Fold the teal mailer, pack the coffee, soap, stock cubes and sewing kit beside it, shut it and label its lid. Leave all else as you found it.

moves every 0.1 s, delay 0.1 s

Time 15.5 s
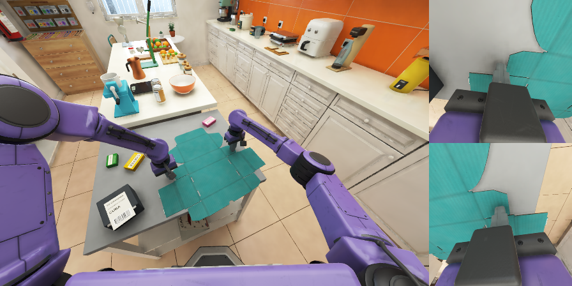C549 R524657371497600497588504548000e573595303 L447657329503600502588497548000e425531287 E498549

R502511501 L501510500
hold
hold
hold
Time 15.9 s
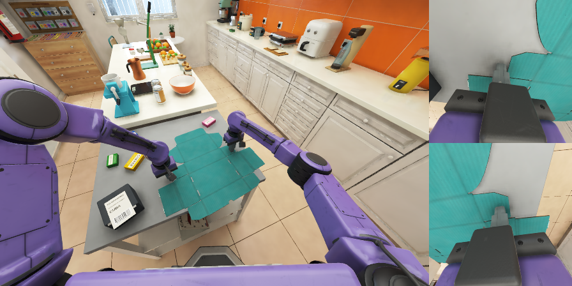C549 R523659373496600499588504548000e570595304 L446660330502600502588497548000e425534290 E498549

R501508501 L504503503
R501506501 L507500505
L508500505
L508499505
L505494504501500497500
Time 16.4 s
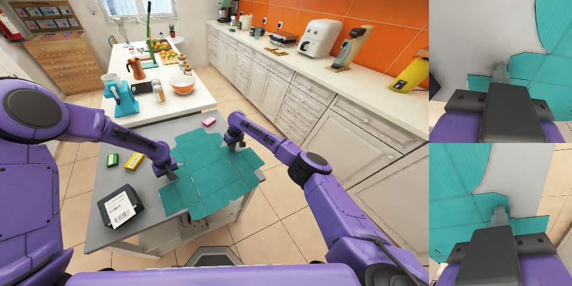C549 R524659373497600499588503548000e571595304 L448659330502600501588497548000e426534290 E498549

L503488503503500494500
L505481504505500491500
L508476506506500489500
L512475508506500489500
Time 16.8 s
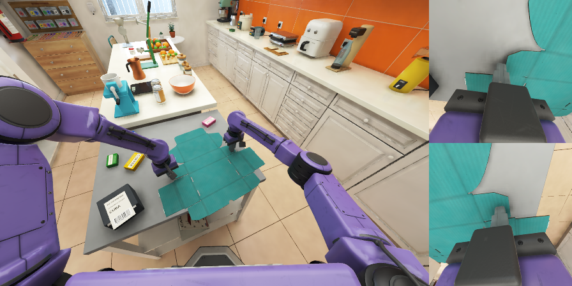C549 R523659373497600499588503548000e571595304 L449656331507600504587492548000e423532288 E498549

L517476511505500490500
L522481514e489498494
L528487517502500496500
R501506500 L536494521
